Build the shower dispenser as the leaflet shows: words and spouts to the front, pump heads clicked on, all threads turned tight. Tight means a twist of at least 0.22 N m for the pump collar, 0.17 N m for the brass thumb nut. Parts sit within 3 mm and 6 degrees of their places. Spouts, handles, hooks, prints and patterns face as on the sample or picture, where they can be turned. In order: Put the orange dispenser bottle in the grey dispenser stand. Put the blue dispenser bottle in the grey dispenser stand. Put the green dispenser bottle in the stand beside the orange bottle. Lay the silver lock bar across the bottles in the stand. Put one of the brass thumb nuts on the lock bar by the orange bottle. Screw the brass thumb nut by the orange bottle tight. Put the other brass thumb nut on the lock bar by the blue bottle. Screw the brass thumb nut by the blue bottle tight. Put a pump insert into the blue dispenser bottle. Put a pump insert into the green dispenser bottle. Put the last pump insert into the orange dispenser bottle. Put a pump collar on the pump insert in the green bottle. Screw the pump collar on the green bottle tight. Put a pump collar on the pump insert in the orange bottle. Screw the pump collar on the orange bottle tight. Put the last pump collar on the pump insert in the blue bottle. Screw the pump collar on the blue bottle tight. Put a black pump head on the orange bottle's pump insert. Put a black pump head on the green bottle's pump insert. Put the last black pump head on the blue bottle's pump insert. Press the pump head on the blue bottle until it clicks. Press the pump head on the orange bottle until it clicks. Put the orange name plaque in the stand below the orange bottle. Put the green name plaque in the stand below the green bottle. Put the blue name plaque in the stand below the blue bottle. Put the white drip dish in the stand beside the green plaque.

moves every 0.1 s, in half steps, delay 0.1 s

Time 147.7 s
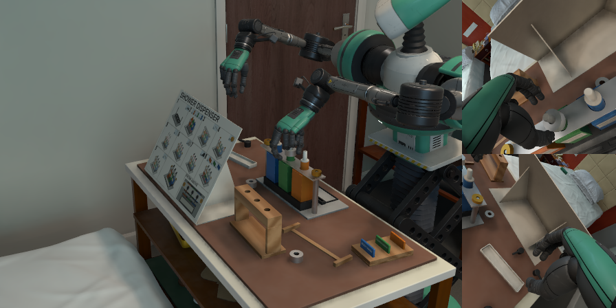C523 R502641706500600500446500416037t515521624i524573625m506573625r490540567l479539560e573622777 L534661620501600500589500545052t513489625i524422626m506423625r490460566l479461559e602606560

L455500517t504492499
L472500538t505493499
L499502549t506497500e474494531
L524502543t505501501
L540500525t503505501
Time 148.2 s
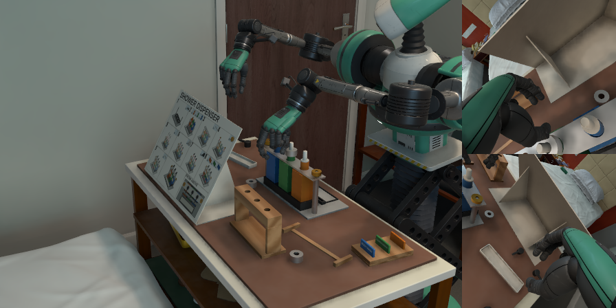C523 R501642706500600500446500416037t515521624i524573625m506573625r490540567l479539560e573622777 L527661627500600500589500545039t516476623i524422626m506423625r490460566l479461560e596605566

L542500501t500508501
L539500485t497509501
L534500489t494508500
L527500498t493504500
L513500502t495502500
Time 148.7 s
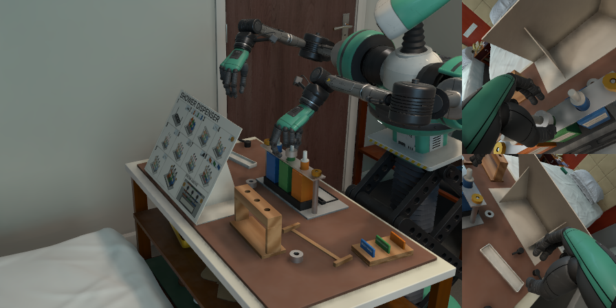C523 R502641706500600500446500416037t515521624i524573625m506573625r490540567l479539560e573622777 L537661627500600500589500545047t517485624i524422626m506423625r490460566l479461560e599605563

Lt498499500
L501500502t500498500
hold
hold
hold
L490500495
